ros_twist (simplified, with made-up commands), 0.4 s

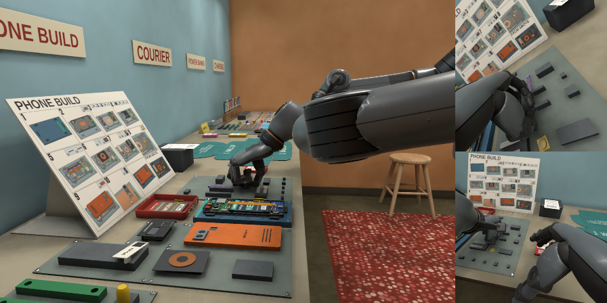R 455 -326 910, 4 52 -85, 100 -8 0, 96, tips 17 -13 122, 29 106 123, 6 107 125, -18 107 121. L 580 -166 805, 7 -1 -100, -97 -23 -7, 0, tips 17 -38 108, 25 -54 109, 6 -44 68, -13 -40 60. Base. Camera 404 633 1083, 26 -94 -21, -97 -26 -3

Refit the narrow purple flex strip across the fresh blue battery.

right_twist: {linear: {x: 0.000, y: 0.000, z: 0.000}, angular: {x: 0.00, y: 0.00, z: 0.00}}
right_gripper: {position: 0.096}
right_thumb: {thumb_x: 0.000, thumb_y: 0.000, thumb_z: 0.000}
right_index: {index_x: 0.000, index_y: 0.000, index_z: 0.000}
right_middle: {middle_x: 0.000, middle_y: 0.000, middle_z: 0.000}
right_ring: {ring_x: 0.000, ring_y: 0.000, ring_z: 0.000}
left_twist: {linear: {x: 0.000, y: 0.000, z: 0.027}, angular: {x: 0.00, y: 0.00, z: 0.00}}
left_gripper: {position: 0.000}
left_thumb: {thumb_x: 0.000, thumb_y: 0.000, thumb_z: 0.000}
left_index: {index_x: 0.000, index_y: 0.000, index_z: 0.000}
left_middle: {middle_x: 0.000, middle_y: 0.000, middle_z: -0.010}
left_ring: {ring_x: 0.000, ring_y: -0.002, ring_z: -0.004}
cmd_vel: {linear: {x: 0.000, y: 0.000}, angular: {z: 0.000}}
